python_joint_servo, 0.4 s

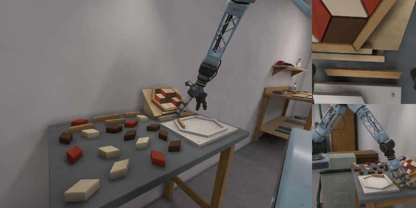R joints 41 37 0 106 28 22 33, 648 -436 53, 34 -5 -94, -15 -99 0, 152, tips 0 -93 176, 30 125 157, 0 91 178, -30 125 157. Torso joints 506. Base. Camera 183 343 295, 68 -69 -24, -70 -71 7
arm.servo_j([0.709, 0.654, 0.003, 1.843, 0.496, 0.385, 0.574])
arm.gripper.move(0.152)
arm.move_thumb(0.000, -0.093, 0.176)
arm.move_index(0.030, 0.125, 0.157)
arm.move_middle(0.000, 0.091, 0.178)
arm.move_ring(-0.030, 0.125, 0.157)
torso.move(0.506)
base.move(0.000, 0.000, 0.000)

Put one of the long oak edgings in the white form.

arm.servo_j([0.727, 0.690, 0.026, 1.846, 0.510, 0.345, 0.549])
arm.move_middle(0.000, 0.090, 0.178)
